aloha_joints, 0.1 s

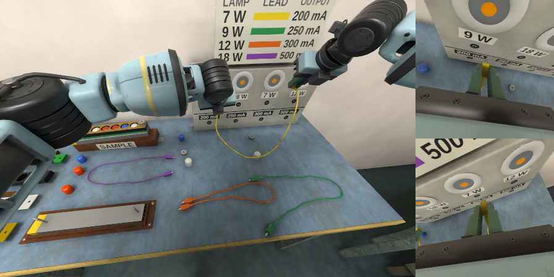R joints 143 49 -101 91 81 -66 -132, 672 -292 249, 61 6 -79, -1 -100 -8, 12. L joints 127 8 -92 82 57 -74 -95, 658 -34 167, 66 -8 -75, 4 -99 14, 12. Torso joints 357. Base. Head 0 46. Camera 212 -1 460, 70 0 -72, 0 -100 0
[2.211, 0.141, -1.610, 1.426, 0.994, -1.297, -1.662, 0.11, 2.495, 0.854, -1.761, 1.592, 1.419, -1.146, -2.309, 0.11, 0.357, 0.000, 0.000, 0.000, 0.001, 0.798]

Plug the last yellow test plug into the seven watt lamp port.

[2.136, 0.129, -1.655, 1.404, 0.906, -1.254, -1.580, 0.00, 2.407, 0.841, -1.766, 1.557, 1.408, -1.043, -2.378, 0.00, 0.358, 0.000, 0.000, 0.000, 0.001, 0.798]
